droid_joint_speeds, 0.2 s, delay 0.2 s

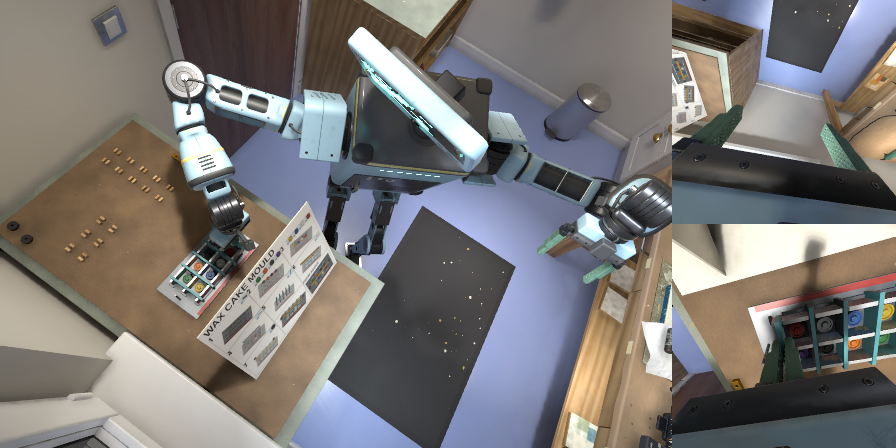R joints 58 107 -58 132 -92 66 -28, 274 -462 929, 0 1 -100, 84 -54 -1, 5. L joints 126 62 -54 108 -72 116 -156, 402 325 1279, 29 -17 -94, 51 86 0, 110. Torso joints 453. Base. Camera 656 -334 1974, -40 16 -90, -1 98 18

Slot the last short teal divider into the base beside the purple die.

[-0.03, -0.03, -0.04, -0.01, -0.06, -0.04, 0.02, 1.00, 0.00, 0.00, 0.00, 0.00, 0.00, 0.00, 0.00, 0.00, 0.000, 0.000, 0.000, 0.00]
